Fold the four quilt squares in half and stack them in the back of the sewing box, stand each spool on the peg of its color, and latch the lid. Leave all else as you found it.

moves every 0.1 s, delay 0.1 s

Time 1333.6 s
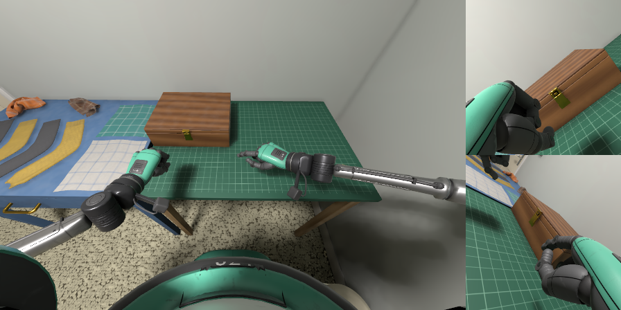C553 R519618327464589527429455554000t533578594i529610622m505540564r490538559l478538555e619553259 L446608321507584554489555417000t517463624i520464579m505462571r490464562l478463556e377561220 E500548

Lt499544499i502439536m499435546r497443557l495461551
Li500449506m499445520r498430534l493430531
Lm499473503r499458507l495444509
Li499490497m500490499r500482498l497473495
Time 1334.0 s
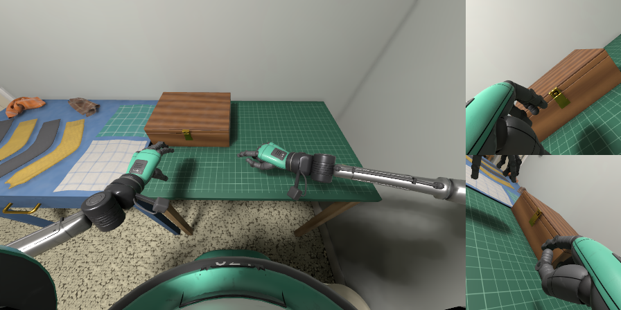C553 R519618327464589527429455554000t533578594i529610622m505540564r490538559l478538555e619553259 L446608321507584554489555417095t515510624i522400626m504399626r488406624l474413609e377561220 E500548

Lr500492498l500491496
Ll499494497
Rt499497505i499500500m500499502 Ll499496498
Rt498480520i497499501m500496514r500498505l501499501 Lt500501500
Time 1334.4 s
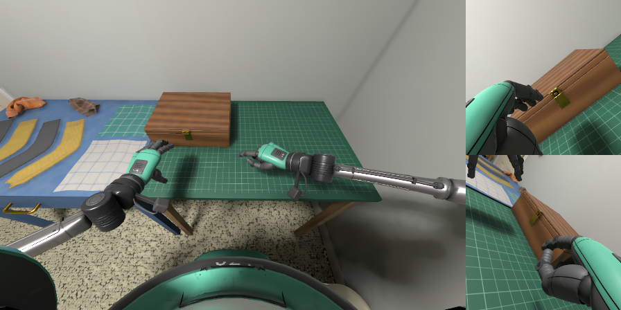C553 R519618327464589527429455554000t533578594i529610622m505540564r490538559l478538555e619553259 L446608321507584554489555417096t515511623i521395624m504394625r488394621l472396603e377561219 E500548

Rt492453530i494498502m500516546r499502536l502494516
Rt488429525i493497502m499544557r496534561l499511544
Rt487438512i495497502m499565543r497567553l493547551
Rt489455499m499551516r498560526l492570529
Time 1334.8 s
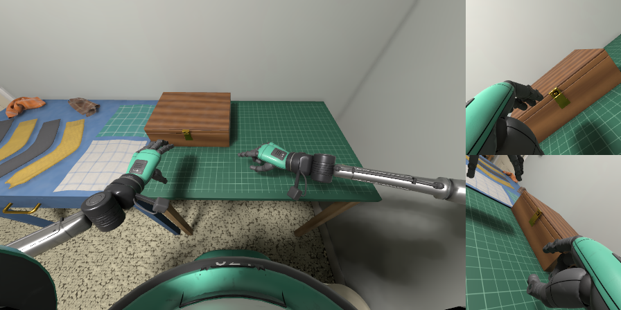C553 R519618327464589527429455554050t524522627i522608624m505565619r489552611l478537588e619553259 L446608321507584554489555417096t515512623i521395624m504394625r488394621l472396602e377561220 E500548

Rt493476496m499526501l496552504
Rm500510499r501514498l500523494
Rr500509499l501507497
Rl500504498
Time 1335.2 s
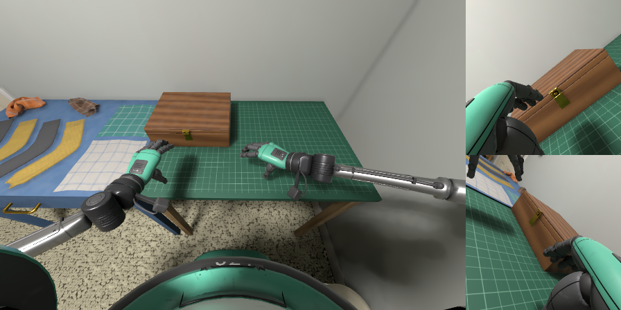C553 R519618327464589527429455554096t515488623i521604625m504605626r488603622l473600604e619553259 L446608321507584554489555417096t515512623i521395624m504394625r488394621l472396602e377561220 E500548

Rl499504498
hold
hold
hold
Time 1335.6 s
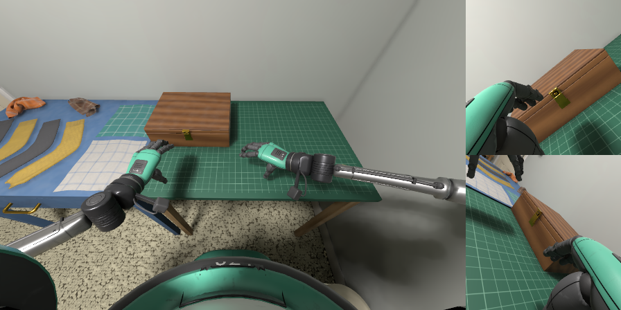C553 R519618327464589527429455554096t515488623i521604625m504606626r487607622l472605602e619553259 L446608321507584554489555417096t515512623i521395624m504394625r488394621l472396602e377561220 E500548

hold
hold
hold
hold
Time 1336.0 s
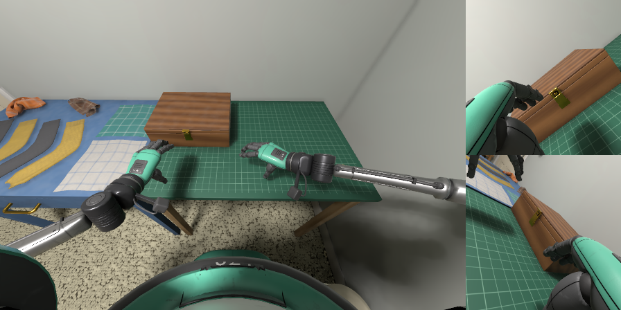C553 R520618327464589527429455554096t515488623i521604625m504606626r487607622l472605602e619553259 L446608321507584554489555417096t515512623i521395624m504394625r488394621l472396602e377561220 E500548

hold
hold
hold
hold
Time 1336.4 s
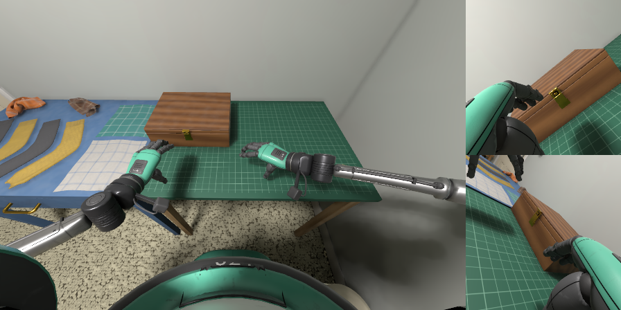C553 R520618327464589527429455554096t515488623i521604625m504606626r487607622l472605602e619553259 L446608321507584554489555417096t515512623i521395624m504394625r488394621l472396602e377561220 E500548

done
